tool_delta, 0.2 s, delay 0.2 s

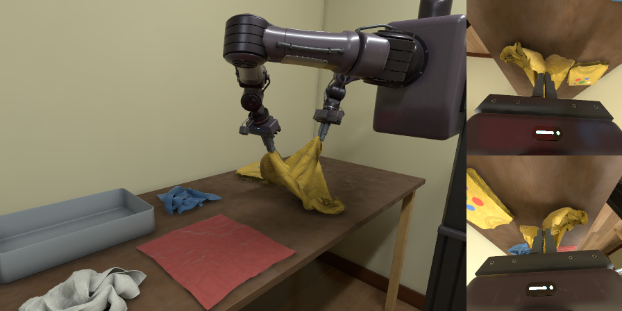R 382 242 1290, -31 91 -28, 68 0 -74, 4. L 139 240 1057, 37 86 35, -68 -1 73, 3. Base. Camera 1271, 0 25 97, 100 -2 0

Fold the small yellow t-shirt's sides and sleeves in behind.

R474524446499493499499 L492476435501486499501 B500500500
